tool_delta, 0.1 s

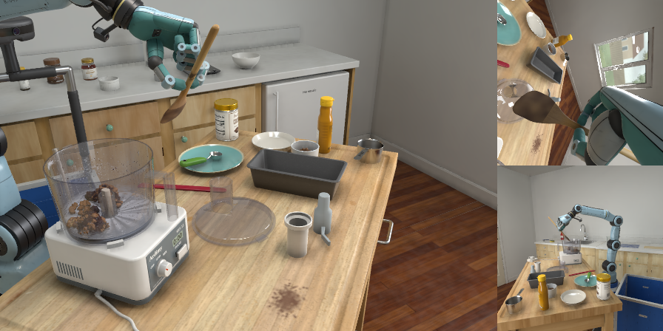R -114 240 809, 35 78 -52, 82 0 57, 0, tips 21 43 128, 23 66 129, 8 53 75, -12 52 67, -26 50 61. Camera 592, -1 45 89, 100 1 0

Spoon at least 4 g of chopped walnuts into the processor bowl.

R522571512500500501500t503517491i503481486m500500501r500500500l500500500
